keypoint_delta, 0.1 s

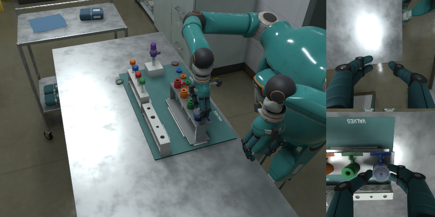R 138 791 900, 1 100 -2, 37 -2 -93, 32, tips 0 -25 145, 12 24 146, -12 25 146. L 284 694 602, -1 100 -1, 99 1 14, 34, tips 0 26 145, 12 -25 147, -12 -25 146. Base. Camera 945, 0 65 76, 100 0 0

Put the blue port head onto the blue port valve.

R500500500490500500510500500t500498500i500501500m500501500 L500500500495500499504500501i500500500m500500500 B500500500
